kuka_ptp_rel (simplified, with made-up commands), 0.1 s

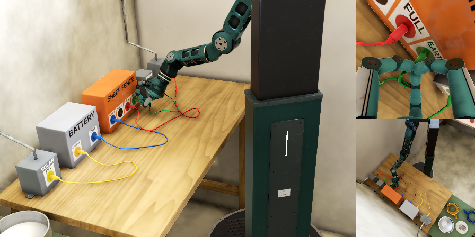R joints -49 21 49 48 -58 21, 362 454 52, 40 61 -68, 91 -27 30, 2, tips 0 -11 136, 4 2 133, -10 6 137. Torso joints 817. Base. Camera -1497 537 983, 87 -11 -49, -16 -98 -6

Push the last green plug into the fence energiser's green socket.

PTP_REL {A1 -0.05, A2 0.64, A3 -1.03, A4 0.17, A5 0.27, A6 -0.29}
GRIP(0.0)
